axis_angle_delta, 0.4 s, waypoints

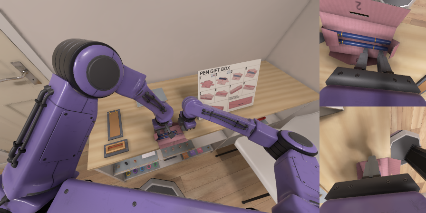R 452 -86 806, 0 0 -100, -91 -42 0, 0. L 426 42 794, 5 2 -100, -41 91 0, 30. Base. Head 8 52. Camera 122 11 1413, 61 9 -79, 14 -99 0

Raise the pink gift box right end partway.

right position: 0.9 -2.0 0.8; rotation: 0.26 0.97 0.00 0.1; gripper: 0.0
left position: -0.1 0.0 -1.0; rotation: 0.89 0.45 0.04 0.1
base: 0.0 0.0 0.0
